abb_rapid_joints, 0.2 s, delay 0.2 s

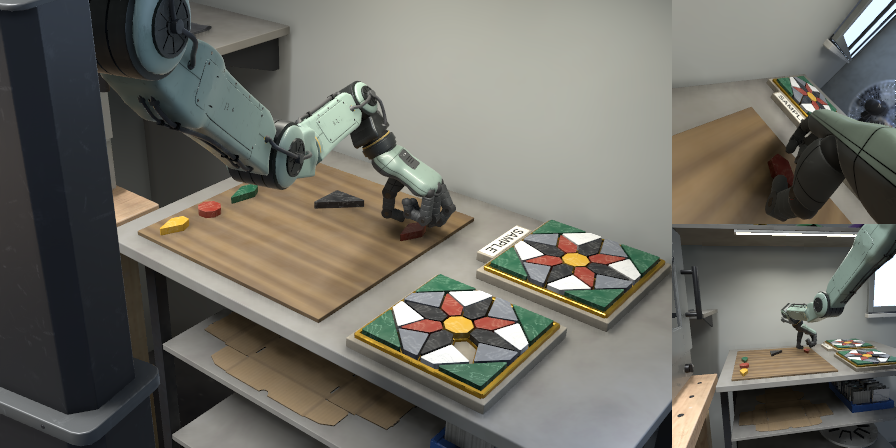R joints -5 43 47 -37 -89 89, 754 -69 27, 0 0 -100, 10 -100 0, 25, tips 22 26 129, 22 86 130, 8 53 89, -13 48 80. Torso joints 735. Base. Camera -633 -633 821, 78 41 -47, 47 -88 1
MoveAbsJ [-4.5,42.8,46.6,-37.0,-89.0,89.4], vmax, fine, tool0;
g_MoveTo 24.9;
Set_thumb [22.2,25.6,128.8];
Set_index [22.2,86.4,130.2];
Set_middle [8.3,52.8,89.1];
Set_ring [-13.2,48.1,79.8];
Set_torso [735.0];
Set_base [0.0,0.0,0.0];

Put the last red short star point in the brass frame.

MoveAbsJ [-4.4,42.7,45.0,-36.8,-87.3,90.6], vmax, fine, tool0;
g_MoveTo 15.8;
Set_thumb [22.2,30.6,128.8];
Set_index [23.3,77.9,130.2];
Set_middle [8.3,52.6,88.8];
Set_ring [-13.2,48.1,79.1];
Set_base [-0.1,0.0,0.0];
